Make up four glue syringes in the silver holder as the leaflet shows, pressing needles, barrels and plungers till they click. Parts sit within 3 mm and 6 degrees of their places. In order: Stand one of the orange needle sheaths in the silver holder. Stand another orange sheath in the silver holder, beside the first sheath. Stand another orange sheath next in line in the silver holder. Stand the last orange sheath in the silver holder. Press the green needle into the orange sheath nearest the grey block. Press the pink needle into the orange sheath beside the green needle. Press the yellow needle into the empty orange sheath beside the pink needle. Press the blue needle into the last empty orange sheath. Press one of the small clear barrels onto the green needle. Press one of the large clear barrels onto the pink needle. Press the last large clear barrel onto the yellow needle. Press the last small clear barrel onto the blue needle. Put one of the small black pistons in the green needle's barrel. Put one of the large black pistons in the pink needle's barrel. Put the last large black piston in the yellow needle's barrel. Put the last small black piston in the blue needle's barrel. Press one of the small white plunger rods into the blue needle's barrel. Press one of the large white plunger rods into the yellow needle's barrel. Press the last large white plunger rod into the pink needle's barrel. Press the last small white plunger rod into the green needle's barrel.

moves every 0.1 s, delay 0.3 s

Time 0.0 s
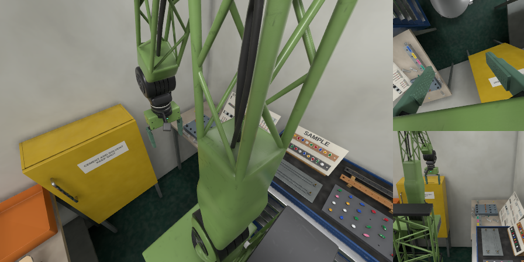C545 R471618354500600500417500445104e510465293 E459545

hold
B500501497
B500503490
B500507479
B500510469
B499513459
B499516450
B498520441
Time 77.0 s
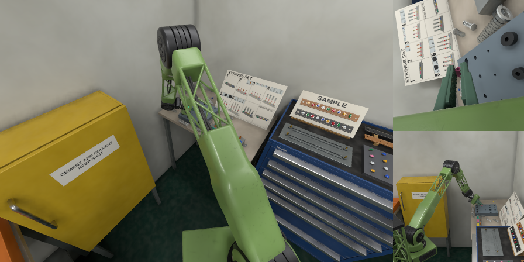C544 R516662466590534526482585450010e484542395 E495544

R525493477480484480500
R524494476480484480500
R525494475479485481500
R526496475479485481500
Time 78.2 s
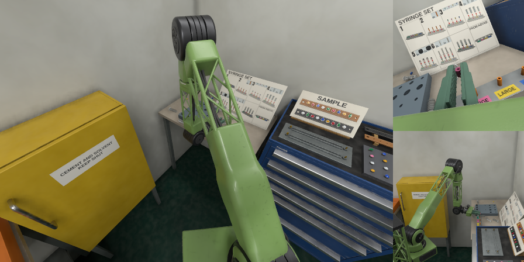C544 R545658438574509567566503425010e497538397 E495544

hold
hold
hold
hold
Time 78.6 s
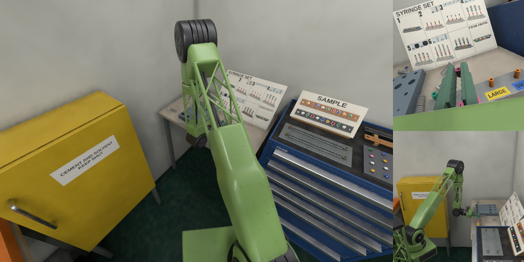C544 R546661437574509567567500426010e498540399 E495544

R499504500
R500508500
R500511501501499500500
R500510500
R500512500500500500500
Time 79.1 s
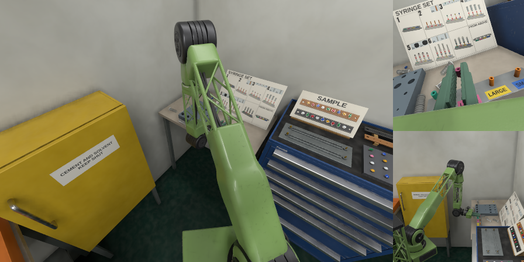C544 R546663437574509567567500426010e497542399 E495544

R500514500
R500513501
R500511500
R500508499
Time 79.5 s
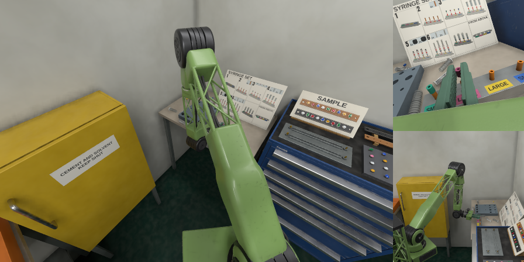C544 R546669437573508567568500426010e496547403 E495544

R500506500
hold
hold
R500502500
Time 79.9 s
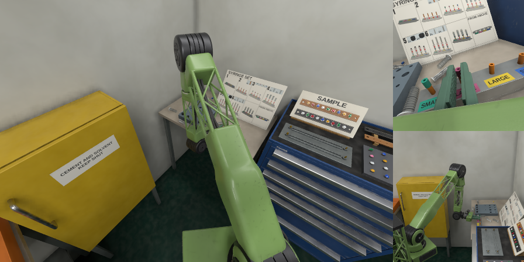C544 R546671437573507568568501426010e496551405 E495544

R500500500
R500498500
hold
R500498500
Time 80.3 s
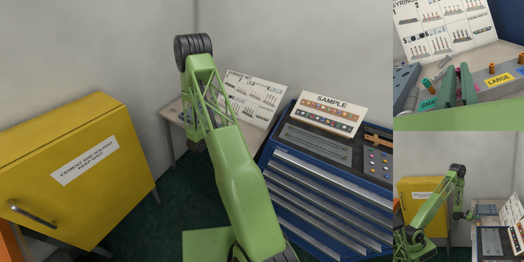C544 R546670437573508567568500426010e496550405 E495544

hold
hold
hold
R500501500
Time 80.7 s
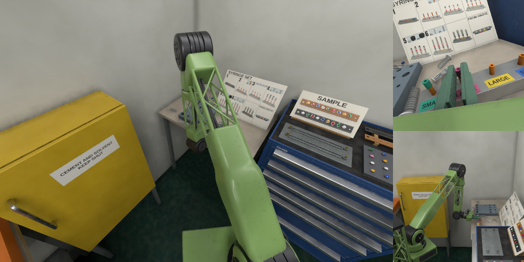C544 R546670437573508567568500426010e496549404 E495544

R500503500
hold
R500501500500500500510
R500500500500500500509
hold
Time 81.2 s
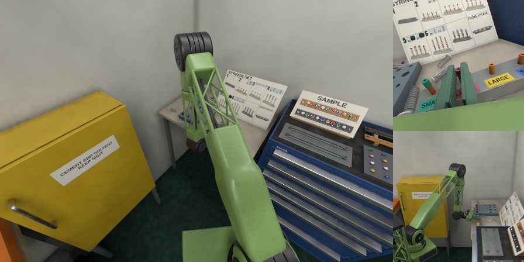C544 R546670437573508567568500426010e496550405 E495544

hold
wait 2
R499494498
R496487498500500501500
R491481503499501503500
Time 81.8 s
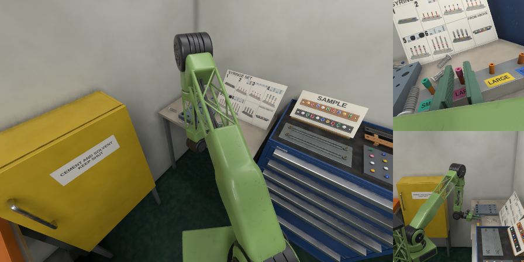C544 R546670437573508567568500426019e496550404 E495544

R486480512497502506510
R481484526494504511500
R476491539492505515500
R473497546491506517500
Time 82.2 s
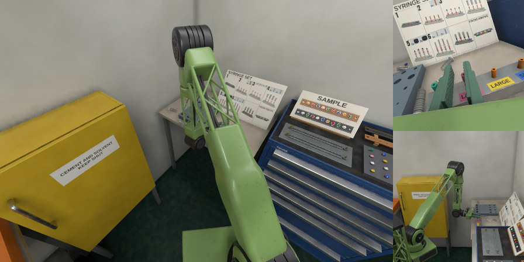C544 R542663439574513566567502425022e495540397 E495544

R471500547491506518500
R471502548491505518500
R470504548492505519500
R471506548492506519500
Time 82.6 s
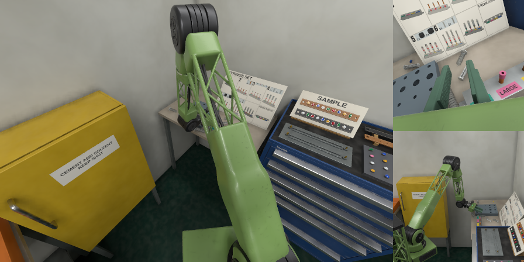C544 R532661457574537556558507419029e497528388 E495544

R471506548491506518500
R472507547491505518500
R472507546492505518500
R472507545492505518500
